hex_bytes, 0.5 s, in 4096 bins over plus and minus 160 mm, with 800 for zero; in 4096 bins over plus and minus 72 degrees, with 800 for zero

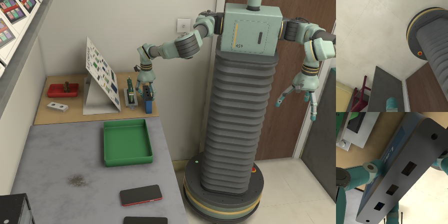R -85 861 1488, 0 100 0, 98 0 18, 61, tips 0 -19 147, 42 25 148, -41 25 148. L 546 671 1101, 0 100 0, -98 0 17, 142, tips 0 82 147, 71 -41 147, -71 -41 147. Base. Camera 929, 2 54 84, 100 -3 0

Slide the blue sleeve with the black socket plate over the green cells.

8217E75B0800800800ACE800800800800800800800800800800800800800800800000800800800800800800800800800800800800
